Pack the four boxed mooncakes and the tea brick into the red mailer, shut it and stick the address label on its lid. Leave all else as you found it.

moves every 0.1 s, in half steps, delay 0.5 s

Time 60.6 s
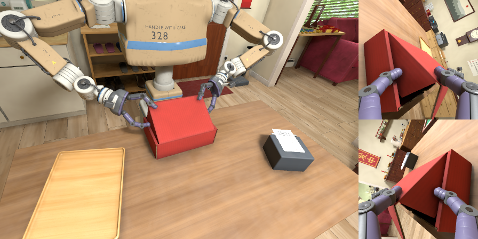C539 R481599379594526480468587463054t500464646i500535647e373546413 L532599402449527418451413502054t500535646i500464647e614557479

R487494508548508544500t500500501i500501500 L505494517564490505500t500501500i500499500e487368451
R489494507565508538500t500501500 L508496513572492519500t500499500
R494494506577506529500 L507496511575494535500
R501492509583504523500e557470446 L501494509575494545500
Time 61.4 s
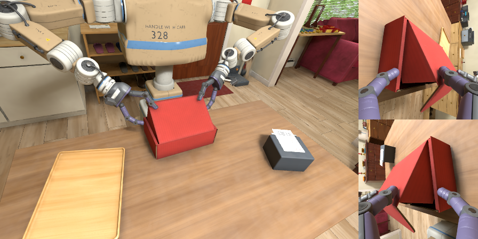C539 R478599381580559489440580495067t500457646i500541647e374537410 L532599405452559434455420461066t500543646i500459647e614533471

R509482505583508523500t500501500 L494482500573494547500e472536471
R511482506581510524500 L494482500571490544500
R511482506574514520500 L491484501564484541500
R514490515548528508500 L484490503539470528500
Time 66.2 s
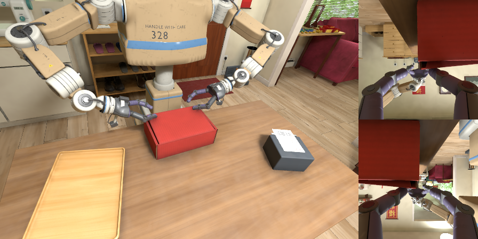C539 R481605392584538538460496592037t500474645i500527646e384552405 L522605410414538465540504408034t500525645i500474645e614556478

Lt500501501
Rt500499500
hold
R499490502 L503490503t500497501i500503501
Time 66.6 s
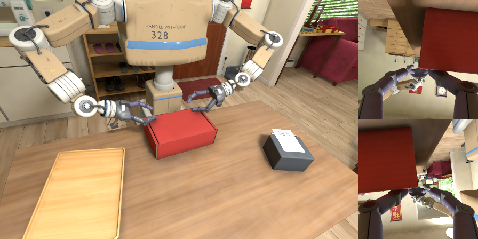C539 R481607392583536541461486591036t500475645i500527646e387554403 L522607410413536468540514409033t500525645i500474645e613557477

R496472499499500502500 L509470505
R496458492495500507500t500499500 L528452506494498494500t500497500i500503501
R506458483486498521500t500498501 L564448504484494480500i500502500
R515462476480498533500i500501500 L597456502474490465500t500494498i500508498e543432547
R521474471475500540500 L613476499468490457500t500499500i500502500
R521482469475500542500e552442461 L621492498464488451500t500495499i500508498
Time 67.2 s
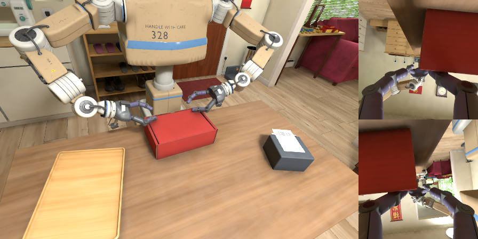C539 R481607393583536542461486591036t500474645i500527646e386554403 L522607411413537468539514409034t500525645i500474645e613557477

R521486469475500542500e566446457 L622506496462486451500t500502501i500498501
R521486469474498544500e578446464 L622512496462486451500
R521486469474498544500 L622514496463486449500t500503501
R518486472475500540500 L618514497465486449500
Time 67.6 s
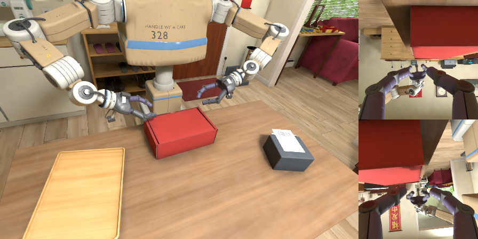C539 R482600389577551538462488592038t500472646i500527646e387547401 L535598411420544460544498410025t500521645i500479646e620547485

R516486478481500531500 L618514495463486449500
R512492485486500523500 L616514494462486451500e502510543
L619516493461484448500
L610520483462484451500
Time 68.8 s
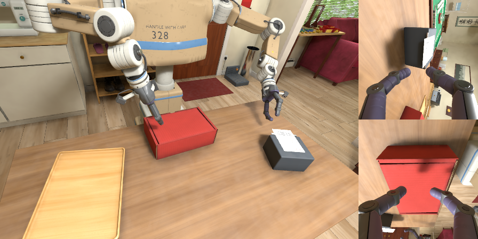C539 R489596375535593513465500594039t500472646i500528646e416526389 L610607400495536407505407464025t500521646i500480646e626549509

hold
hold
R497500501
L496496499
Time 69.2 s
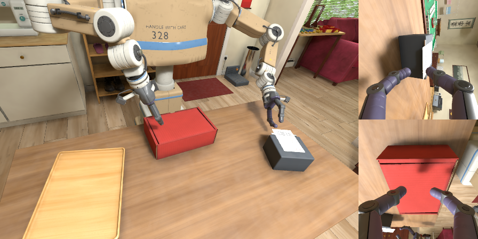C539 R489596375535593513465500594039t500472646i500528646e415526389 L611610394499531405500405469025t500521646i500480646e625554504

hold
hold
hold
L498498489t500495500i500505500
L497500471
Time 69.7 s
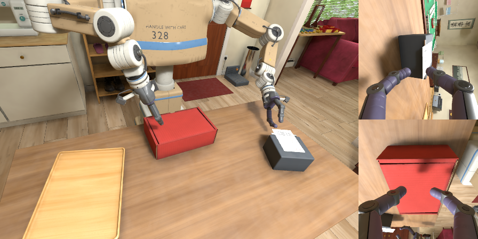C539 R489596375535593513465500594039t500472646i500528646e415526389 L611610394499531405500405469025t500521646i500480646e624554504

L495500460t500495500
L494498456501502498500t500495500i500505500
L495498460t500495500i500505500
L495498471500500500500t500495500i500505500
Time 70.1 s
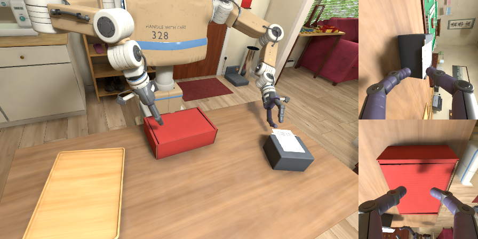C539 R489596375535593513465500594039t500472646i500528646e415526389 L611610394499531405500405469024t500521646i500480646e624554504

L496498486t500495500i500505500e493500478
Lt500495500i500505500
R497498503 Lt500501500i500505500
L499498502t500501500i500505500
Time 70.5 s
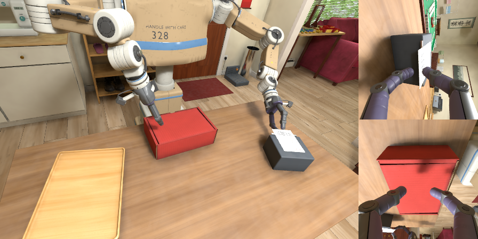C539 R489596375535593513465500594039t500472646i500528646e416526389 L610610385498531405499405469011t500514646i500486647e622556497

Lt500496499i500503499
L499494502t500492497i500506496
L497480508
L499462515t500493498i500507497
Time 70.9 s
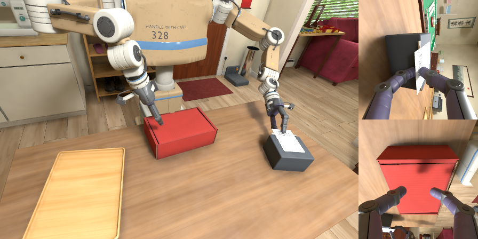C539 R489596375535593513465500594039t500472646i500528646e415526389 L610610382498531405500405469001t500509646i500491647e621556493

L499446532
L500432549500502500500t500495498
L500422561500508500500
L494420559501516498500
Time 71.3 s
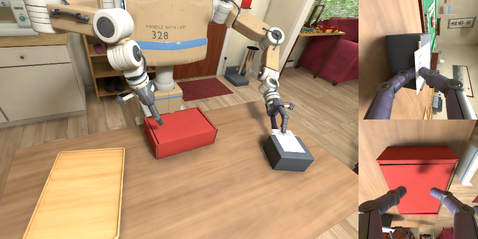C539 R489596375535593513465500594039t500472646i500528646e415526389 L610610382498531405500405469000t500508646i500494646e621556493

L466430549503528499500
L432442536503536499500
L405466511503540497500
L384488491505540498500e499490455
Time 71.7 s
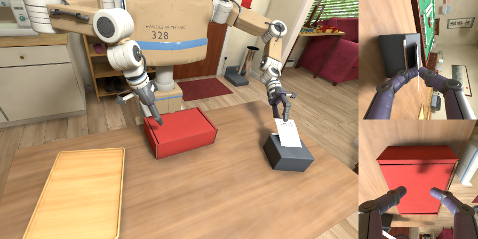C539 R489596375535593513465500594039t500472646i500528646e415526389 L610598389498531405499405469000t500507646i500494646e625549501

L375498482505540498500e495494435
L375500482503540497500e491500429
L374500483503542497500e485498421
L379498483503540499500
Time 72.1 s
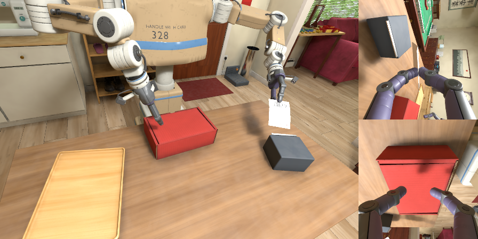C539 R489596375535593513465500594039t500472646i500528646e415526389 L601585398479533408492405469000t500507646i500494646e628540514

L377498482504540499500
L377500482505540498500
L375500482503540497500
L375498482503538497500
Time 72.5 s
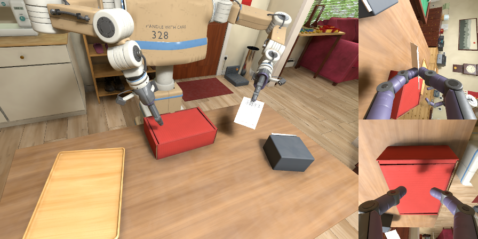C539 R489597375535593513465500594039t500472646i500528646e415526389 L574585395454536419480407470000t500507646i500494646e627539503

L379498483503538497500
L391498483503534497500
L413498488503528499500e439494432
L441498492501518498500e456494457
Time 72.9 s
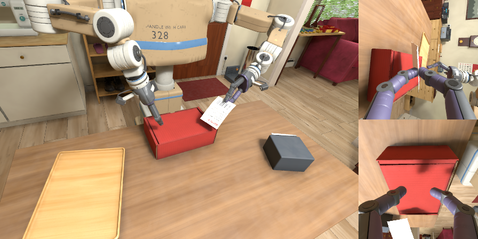C539 R489596375535593513465500594039t500472646i500528646e415526389 L547586391433539437471408474000t500507646i500494646e622539485

L471498498500508500500e476498479
L490496503500502500500
hold
hold
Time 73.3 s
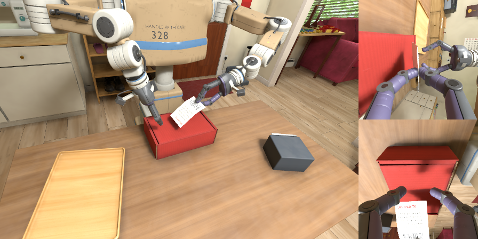C539 R489596375535593513465500594039t500472646i500528646e415526389 L522586387419542458463409481000t500507646i500494646e609539466

hold
hold
L501498503
L503498503
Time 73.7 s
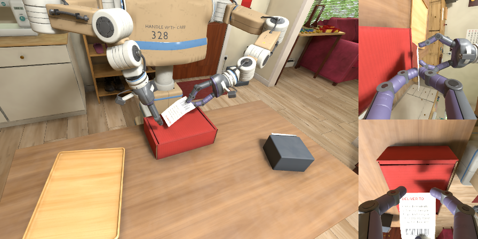C539 R489596375535593513465500594039t500472646i500528646e415526389 L516586387417542463461409483000t500507646i500494646e603538460

hold
hold
hold
R498496499 L501516503500502500500
R499496497500498500500 L501536503
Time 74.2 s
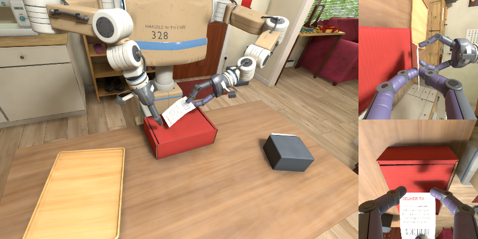C539 R488596375535593513465500594039t500472646i500528646e415526389 L516587387417542463461409483000t500507646i500494646e603538460

L501544503
R499498502 L503540503
L505532504502500494500
L506524506503500491500
L508520507504500489500
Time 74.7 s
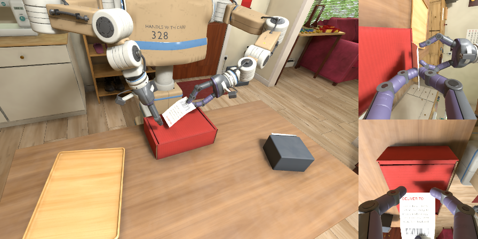C539 R488596375535593513465500594039t500472646i500528646e415526389 L517588387417542464461409483000t500507646i500494646e603539460

L510520508505500487500
L511518506505500487500
L509514505506500489500
L505506504
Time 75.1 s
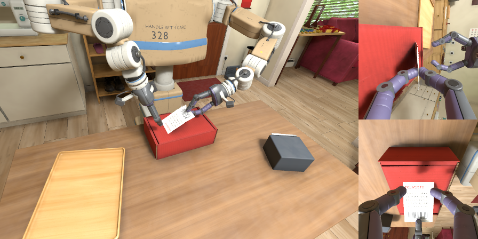C539 R488596374535593514464500593039t500472646i500528646e415526389 L517597387417544465460410482000t500507646i500494646e601543459

L501500504501500498500
hold
hold
hold
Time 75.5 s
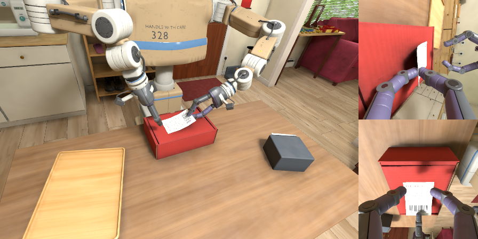C539 R488596374535593514465500593039t500472646i500528646e415526389 L519602388422552466452415480000t500507646i500494646e600541458

hold
R501496504
hold
hold
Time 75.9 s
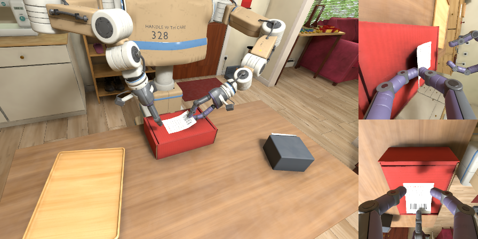C539 R488596374535593514465500593039t500472646i500528646e415526389 L520603388423554467450416478000t500507646i500494646e600541458

R501496504
hold
R501496503
R509502505 L497496503t500498499i500504498
R519514511 L493494502t500501500i500501500
R532528518 L491494501t500502500i500498500
R541538521 Lt500504500i500495500
R538538520 Lt500508500i500490500
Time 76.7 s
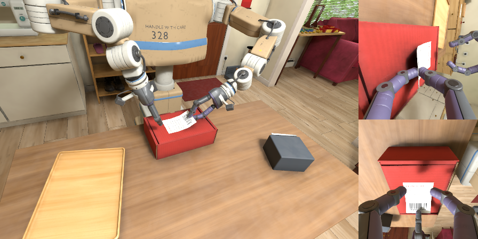C539 R488596374535593514465500594039t500472646i500528646e415526389 L520603388423554467450416478000t500507646i500494646e600541458

R524532515 Li500489500
R514522509 Li500491501
R510508508 Li500493501
R514506514t500498501 L499498502
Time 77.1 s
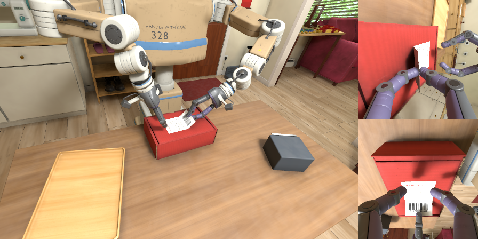C539 R494601376535593514464500593039t500472646i500528646e419528389 L519603388423554467450416478000t500509646i500493646e599541457

R528504518 L497500501
R535502521t500497501 L496500501
R535502521 L494500500
R530504517
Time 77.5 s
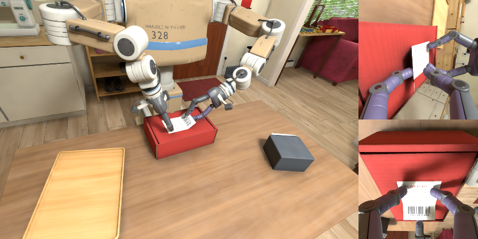C539 R498606378536593513465501594038t500473645i500528646e424532388 L519603388423554467450416478015t500516646i500484646e599541457

R519508513t500497501 Li500495502
R507510509t500497502
Li500495503
L501500503
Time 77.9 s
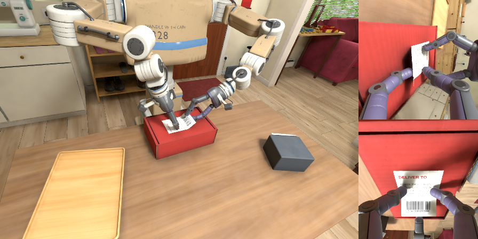C539 R504606381535593513465501594039t500473645i500528646e428532388 L518603388423555467450416478016t500517646i500484646e599541457

L503500503
L503500503
R498510506t500496502 L505500504
L507500505
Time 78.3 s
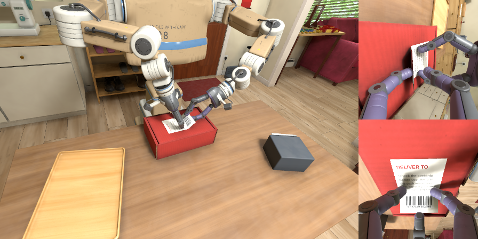C539 R508606383536593512465501594039t500472645i500528646e431532388 L518603388423555467450416478016t500517646i500484646e599541457

L507500505
L509500505i500497500
Rt500495501 L511500506
L511500506
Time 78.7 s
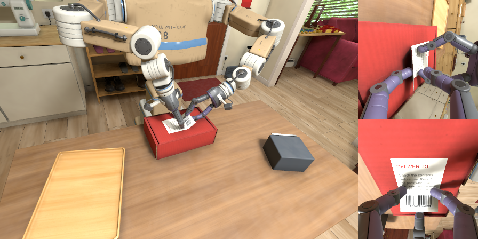C539 R508606383536592512465502594039t500473646i500528646e431532388 L518603388423554467450416478016t500517646i500483647e599541457

L509498505i500496500
L509498505
Rt500495502 L513498507
L516500508
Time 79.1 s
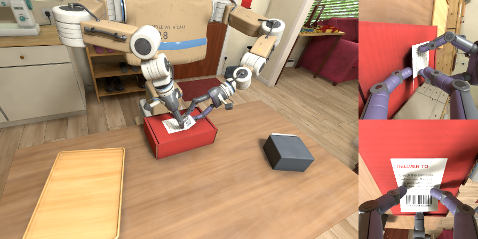C539 R508606383536592512465502594039t500472646i500528646e431532388 L519603388423554467450416478016t500517646i500484647e600541457

L519500511
L516498510
L509498505
hold
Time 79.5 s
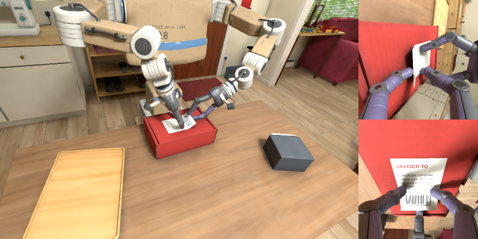C539 R508606383536592512465502594039t500472646i500528646e431532388 L521603389423554467450416478016t500517646i500484646e601540458

Rt500494502
hold
R501508504 L511496506t500512500i500482501
R501504504503500503500 L531490515t500522500i500469500
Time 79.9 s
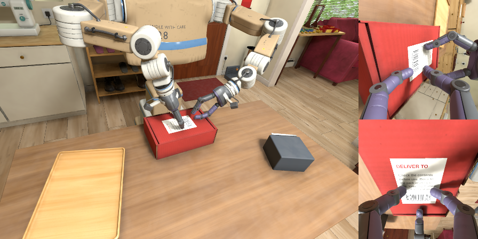C539 R508606383536592512465502594039t500472646i500528646e431532388 L524603391423554467450416478016t500517646i500484646e603540460

R510502508 L553482525i500466499
R523502514 L569480533i500468497
R533502520 L580480539i500472497
R537504521 L582476539i500480497
R529506519t500498500 L576472537i500505501
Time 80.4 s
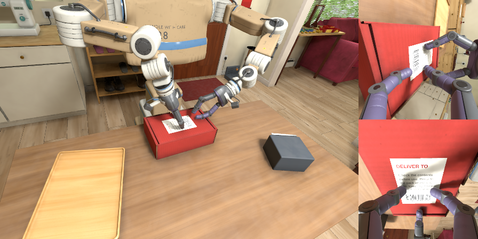C539 R508606383536592512465501594039t500472646i500528646e431532388 L526602391423554467450416478026t500523646i500480647e604540461

R518508515t500499500 L575470535i500514502
R511510510t500501500 L565474531i500516503
R509508510 L551480524i500510501
R500506506t500501500 L533488516
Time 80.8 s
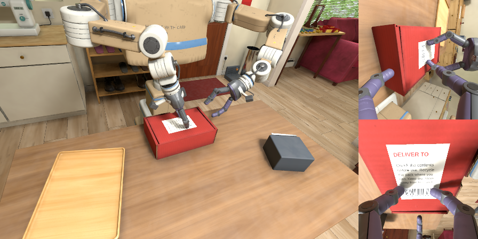C539 R512606384535593512465501594043t500468647i500528646e436532389 L539598396423555467450416478071t500538646i500451645e613536470

R489504502t500502500 L514494507
R476502496
R462502489t500503500
R457502485
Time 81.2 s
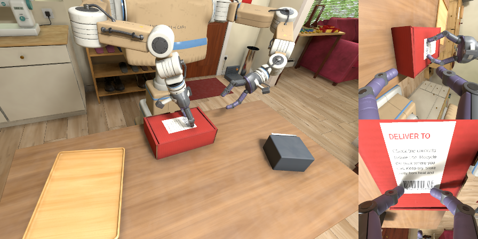C539 R517606386535593512465501594043t500468646i500528646e440532389 L555593404423554466450416478064t500538646i500457646e620532481

R457506485 L495496502
R460506486
R458502487
R457502485t500499501
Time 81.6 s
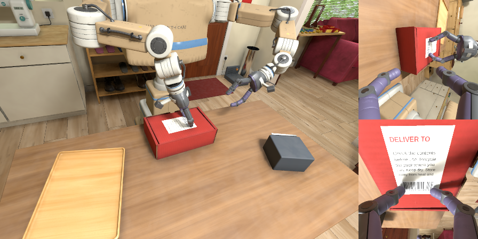C539 R515606386535593512465501594041t500470646i500528646e439532389 L560592406423554467450416478060t500539646i500462646e621531484

R458502485
R464504487
R473506493t500498501
R477508494
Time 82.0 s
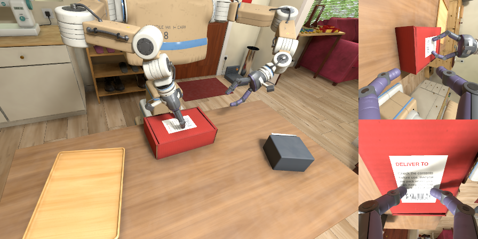C539 R508606383536593513464501593039t500473646i500528646e432532388 L559592406423554467450416478060t500539646i500462646e621531484

R479508495t500497501
R477506494
R475502493t500496501
R477492494
